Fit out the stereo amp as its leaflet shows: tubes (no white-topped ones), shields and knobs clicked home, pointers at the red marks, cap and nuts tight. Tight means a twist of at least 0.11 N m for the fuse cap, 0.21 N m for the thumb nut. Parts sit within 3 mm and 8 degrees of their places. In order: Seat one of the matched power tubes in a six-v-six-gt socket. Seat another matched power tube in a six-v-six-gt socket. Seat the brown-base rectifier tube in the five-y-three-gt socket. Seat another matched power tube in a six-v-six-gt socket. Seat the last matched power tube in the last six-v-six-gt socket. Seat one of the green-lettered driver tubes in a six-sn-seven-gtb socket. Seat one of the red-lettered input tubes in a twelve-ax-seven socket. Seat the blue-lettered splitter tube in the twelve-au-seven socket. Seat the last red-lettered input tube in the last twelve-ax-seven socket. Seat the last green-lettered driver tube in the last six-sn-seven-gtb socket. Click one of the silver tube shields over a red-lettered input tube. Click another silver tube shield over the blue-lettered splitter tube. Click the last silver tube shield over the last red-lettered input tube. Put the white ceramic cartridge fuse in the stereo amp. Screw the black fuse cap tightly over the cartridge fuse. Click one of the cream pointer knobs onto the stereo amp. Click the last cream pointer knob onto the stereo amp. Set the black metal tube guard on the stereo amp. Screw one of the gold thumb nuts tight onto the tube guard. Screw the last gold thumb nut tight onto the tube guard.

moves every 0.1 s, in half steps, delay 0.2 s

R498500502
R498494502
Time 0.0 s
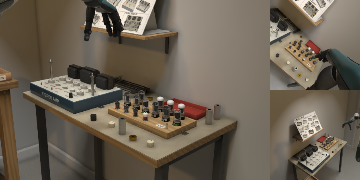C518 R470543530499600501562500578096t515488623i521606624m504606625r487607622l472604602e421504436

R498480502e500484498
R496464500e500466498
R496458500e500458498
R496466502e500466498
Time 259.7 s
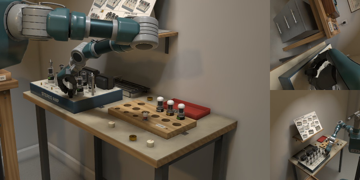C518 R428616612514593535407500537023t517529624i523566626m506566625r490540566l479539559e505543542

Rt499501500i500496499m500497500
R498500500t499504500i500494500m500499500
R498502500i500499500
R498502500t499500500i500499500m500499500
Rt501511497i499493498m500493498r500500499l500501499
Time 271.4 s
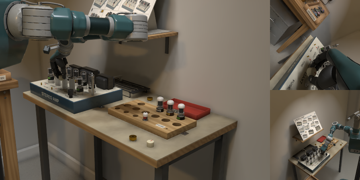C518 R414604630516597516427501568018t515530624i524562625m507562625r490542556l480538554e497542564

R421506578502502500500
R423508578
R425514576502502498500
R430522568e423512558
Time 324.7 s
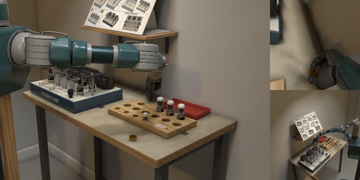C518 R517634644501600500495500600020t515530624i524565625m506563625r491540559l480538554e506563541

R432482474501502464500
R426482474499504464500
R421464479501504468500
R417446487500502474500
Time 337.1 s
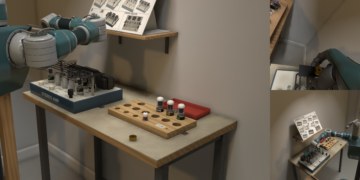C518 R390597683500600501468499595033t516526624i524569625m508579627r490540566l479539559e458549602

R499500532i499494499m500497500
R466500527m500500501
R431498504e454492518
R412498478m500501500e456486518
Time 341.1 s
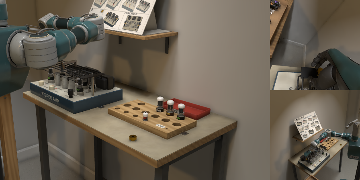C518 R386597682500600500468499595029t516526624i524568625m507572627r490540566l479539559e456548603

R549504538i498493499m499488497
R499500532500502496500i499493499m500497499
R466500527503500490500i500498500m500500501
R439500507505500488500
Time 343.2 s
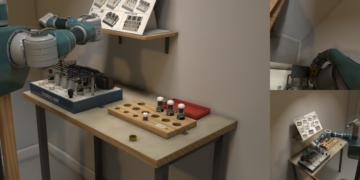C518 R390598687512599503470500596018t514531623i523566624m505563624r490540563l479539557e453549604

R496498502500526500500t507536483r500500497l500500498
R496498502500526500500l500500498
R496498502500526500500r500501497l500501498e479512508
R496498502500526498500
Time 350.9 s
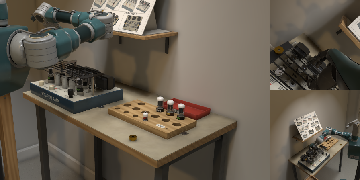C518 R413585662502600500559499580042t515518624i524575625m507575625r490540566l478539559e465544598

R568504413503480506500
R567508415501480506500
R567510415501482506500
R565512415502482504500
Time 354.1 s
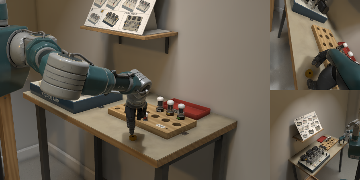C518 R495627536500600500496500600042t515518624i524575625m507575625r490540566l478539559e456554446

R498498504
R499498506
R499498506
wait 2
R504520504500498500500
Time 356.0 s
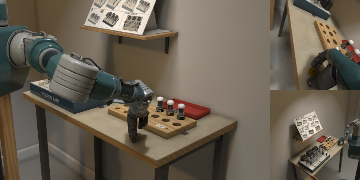C518 R497636537500600500495500600033t515522624i524570625m507570625r490540566l478539559e461556449

Rt500504500i500495500m500495500
Rt500504500i500495500m500495500
Rt500501500i500499500m499500500
Rt500508498i499497499m499497499r500500499l501500499
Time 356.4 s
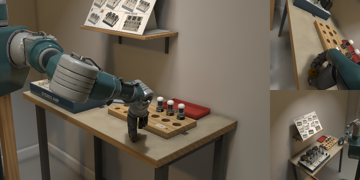C518 R497636537500600500495500600023t515526625i524564626m507564625r490540566l478539559e461556449

Rt501515496i499494498m499494497r500500497l501500497
Rt501519494i499491497m500492496
Rr500500497l501500497
Rt501518495i498490497m500491497r500500497
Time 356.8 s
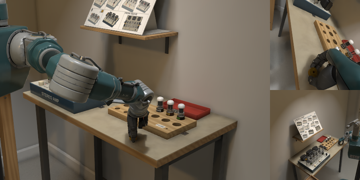C518 R497636537500600500495500600021t515528624i524563626m506563625r490540565l479539558e461556449

Rl500500498
Ri498490497r500500497l500500498
Rt502518495l500500498
Rl501498500
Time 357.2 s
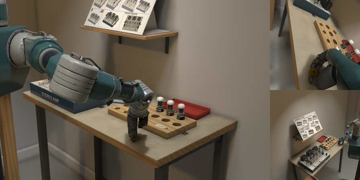C518 R497636537500600500495500600020t515528624i524563625m506563625r490540561l479540555e461556449

Rm500491496l501499501
Rr500501499l501499501
hold
hold
hold
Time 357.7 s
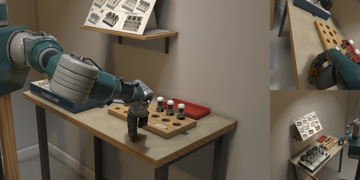C518 R497636537500600500495500600020t515528624i524562625m506563625r491540559l479538554e461556449

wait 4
R496474506
R493448515
R481432537500498500500e506488504
R471430560500496500500e523490512
R464438575500494502500e542492524
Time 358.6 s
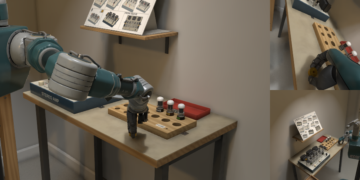C518 R496632538500600500495500600020t515528624i524562625m506563625r491540559l479538554e460554448

R461446583500494502500e557492535
R457450587500494502500e563498539
R457450587e566500546
R455454586500496500500e572506556
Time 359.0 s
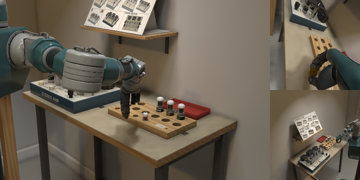C518 R489617552499600500491500600020t515528624i524562625m506563625r491540559l479538554e468552453

R455454586502494500500e572508568
R454456588502494502500e574508575
R455458586500494502500e575514587
R455458586500496500500
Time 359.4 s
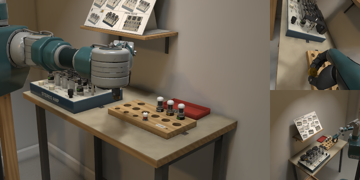C518 R480606570499600500487500599020t515528624i524562625m506563625r491540559l479538554e483552465

R453458586502496500500
R451458586502496500500
R453458586502494500500
R453460586
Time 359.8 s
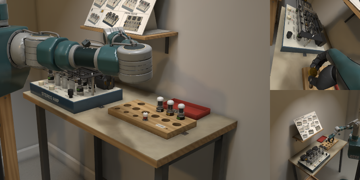C518 R470597589499600499484500599020t515528624i524562625m506563625r491540559l479538554e499555486

R451464586500496498500
R449468584500496498500
R451474580502496498500
R463496561502496500500
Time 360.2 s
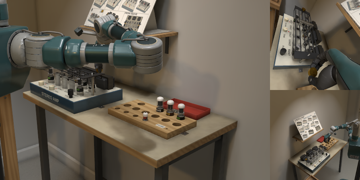C518 R460589607499600499480500598020t515528624i524562625m506563625r491540559l479538554e507554514

R477514538e496498544
R489514515
hold
hold
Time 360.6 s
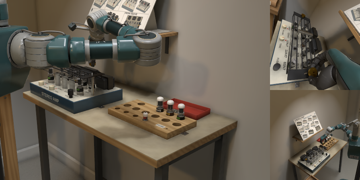C518 R452588621500600499478500597020t515528624i524562625m506563625r491540559l479538554e507554532

hold
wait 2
R496500498
R496500496
hold
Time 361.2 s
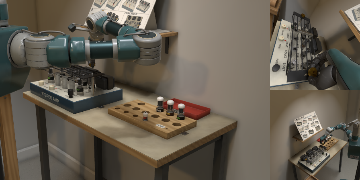C518 R452588622500600500478500597020t515528624i524562625m506563625r491540559l479538554e507554532

hold
R496498500
hold
R496506500
R496520502
R498528502
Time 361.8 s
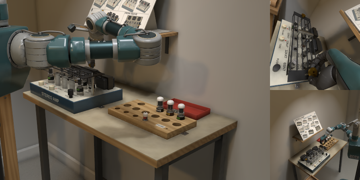C518 R451589621500600500478500597020t515528624i524562625m506563625r491540559l479538554e507554532

R498524500
R498516500500500498500
R496510500
R496506500
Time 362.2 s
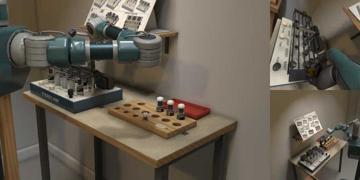C518 R451593622499600500478500597020t515528624i524562625m506563625r491540559l479538554e507555532

hold
R498502498
hold
R496504498
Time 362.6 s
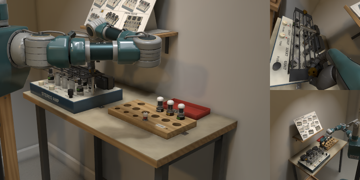C518 R451595622500600500478500597020t515528624i524562625m506563625r491540559l479538554e507556532

R496510500
R498510500
hold
R498500498
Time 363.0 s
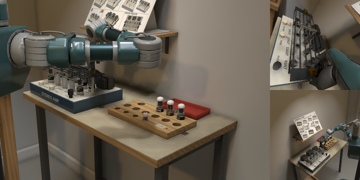C518 R451597622500600500478500597019t515528624i524562625m506563625r491540559l479538554e507557532

hold
hold
R498502498500490500500t501509498i499495499m500495498
R500504496500482500500t500499500i500499500m500499500
Ri500501500m500501500
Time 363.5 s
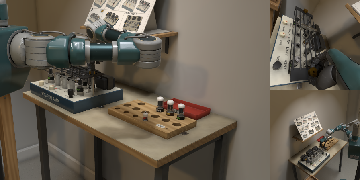C518 R451597622500600500477500597020t515528624i524562626m506563625r491540559l479538554e507557532

R499502494500496500500t499498500i500501500m500501500
R502502482t499498500i500501500m500502500
R508502473i499501500
R526502482498500500500i499499499m500499499
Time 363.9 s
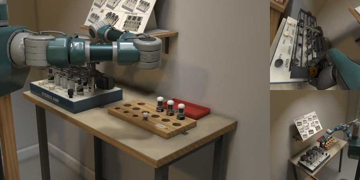C518 R452597621500600501469499595025t516527624i525566626m506566626r491540559l479538554e507557531

R540502497i498494498
R539502517i497488497m500495498
R519502532i497485497m500499500
R491500537i499494499m500501500r500500501l500500501
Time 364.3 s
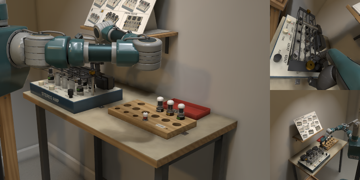C518 R458597620500600500469500595031t515525624i525575627m506567625r491540559l479538554e508557526

R465498531t500501500i500502501r500500502l500500503
R433498506e497496538
R412498478r499501504l500500503e498490528
R427498460i500501500r500500504l500501503
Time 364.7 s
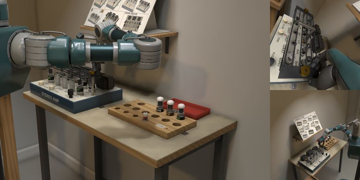C518 R455598626500600500470500595026t515525624i523566625m506567625r491540560l479538556e507558533

R456498456t513509500r500500504l500500501
R499498462r500500502l500501501
R531500470t501501500r500500501
R563500493t499500500r500500501
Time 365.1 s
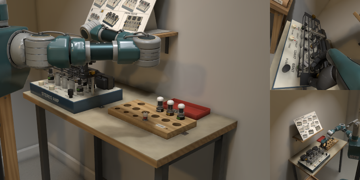C518 R444597619500600500469500595027t516526624i523567625m506567625r490540565l479538559e507556535

R585500519
R577502535m498489498
R543504538m499490498
R495500536i499494499m500498500
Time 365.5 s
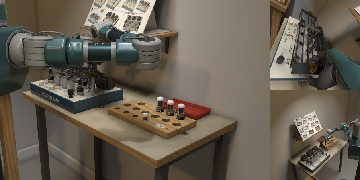C518 R456597620500600500469500595033t515526624i525576627m507571626r490540566l479539559e507557527

R463496529i500499500m500501500
R429496506
R409498480
R429500462e499492506
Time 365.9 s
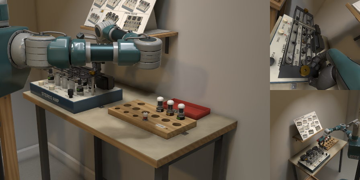C518 R455597626500600500470500595026t515526624i523567625m507567625r490540566l479539559e507557533

R460498456t512510500
R499498462
R529500468t501501500
R563502493t499500500
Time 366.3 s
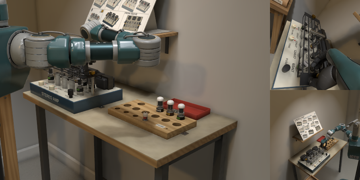C518 R444597619500600500469500595027t515526624i524567625m507567625r490540566l479539559e507556535

R587500519
R577502537m497489498
R543504538m498489497
R495500536i499494499m499498500
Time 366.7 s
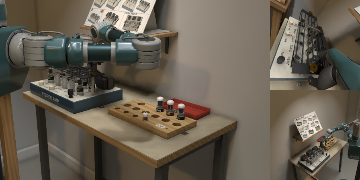C518 R456597620500600500469500595033t515526624i526576627m507571626r490540566l479539559e507557526

R463496529i500499499m500501500
R429496506
R411498480i500501500
R429500462e499492506
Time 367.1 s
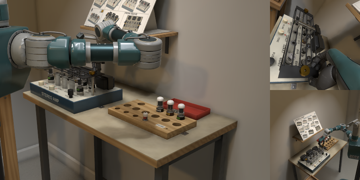C518 R455597626500600500470500595026t515526624i524567625m506567625r490540566l479539559e507557533

R457498458t513510500
R499498462
R531500468t501501500
R565500493
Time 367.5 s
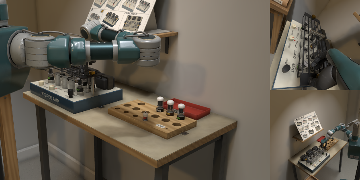C518 R444597619500600500469500595027t516526624i524567625m506567625r490540566l479539559e507556535

R587500519t499499500
R575504534t499499500m498489498
R541504538i497491499m499490498
R495500536i499494499m500498499
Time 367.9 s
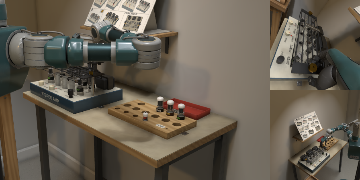C518 R456597620500600500469500595033t516526624i526576626m507571626r490540566l479539559e507557526

R463496531i500499500m500501500
R429498506
R412498478
R429498460e500496504
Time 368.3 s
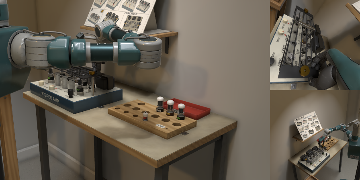C518 R455597626500600500470500595027t515526624i524567625m506567625r490540566l479539559e507557533

R457498458t512510500e504492480
R499500462t504505500
R531500470t501501500
R565500493t499500500
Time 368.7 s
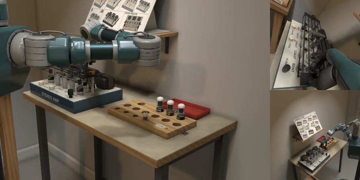C518 R444597620500600500469500595028t515525624i524567625m506568625r490540566l479539559e507556535

R585500519
R575502534m497489498
R543502538i497491499m498489498
R497500536i499494499m500498499
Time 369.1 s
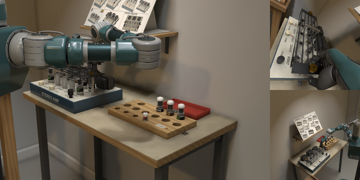C518 R453597619500600500468500595034t515526624i526576627m507575627r490540566l479539559e507557526

R463498531i500499500m500501500
R429498506
R410498478
R427498460e499492506
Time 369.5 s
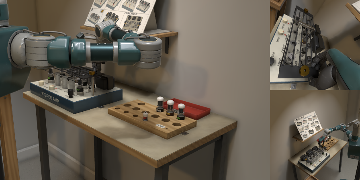C518 R455598626500600500470500595026t515526624i524567625m506567625r490540566l479539559e507557533

R458498456t514509500
R499498462t505505500
R531500470t501501500
R565500493t499500500
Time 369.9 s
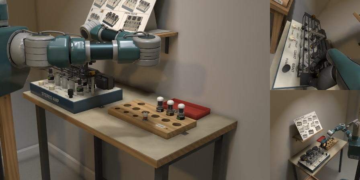C518 R444597619500600500469500595027t516526624i524567626m506567625r490540566l479539559e507556535

R587500519
R575502536m498489498
R541504538m499490497
R495500536i499494499m500498499
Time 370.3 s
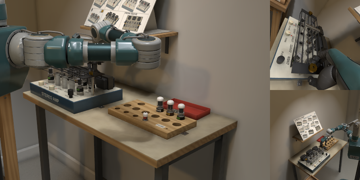C518 R456597620500600500469500595033t516527624i526576627m506571626r490540566l479539559e507557526

R463498529i500499499
R429498506m500501501
R411498480i500501500m500501501e497492530
R429498462
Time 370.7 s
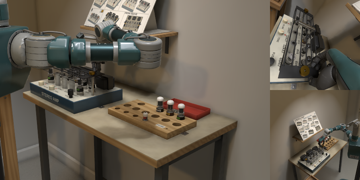C518 R455598626500600500470500595026t515526624i524567625m506567625r490540566l479539559e507557533

R458498456t513510500
R499500462t504505500
R523500468t500501500
R520500480
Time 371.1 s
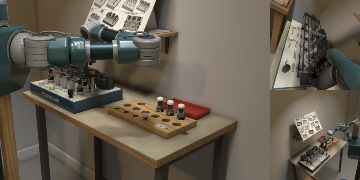C518 R444597619500600500469500595027t516526624i524568625m506568626r490540566l479539559e507556535

hold
hold
R502500500m499495498
R510500501m499494498
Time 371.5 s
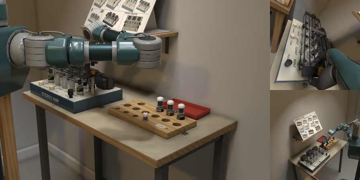C518 R446597615500600500469500595028t515526624i524567625m507571626r490540566l479539559e507556528

R547500512
R582500527m498493498
R581502537m497487497
R543502538m498487496
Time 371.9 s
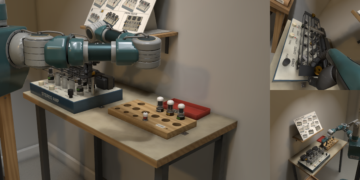C518 R448597616499600500468500595031t515526624i524567625m509576627r490540566l479539559e508556527

R495498536i499494499m500499500
R461498531i500499500m500504501
R429498506
R412498478e498492528
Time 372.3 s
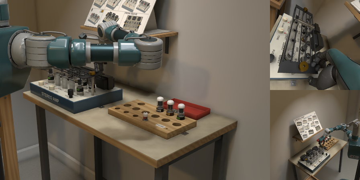C518 R458598625499600500470500595024t515526624i524567625m506564624r490540566l479539559e508557530

R429498460t505501500
R458498456t513509500
R499500462
R529500470t501501500
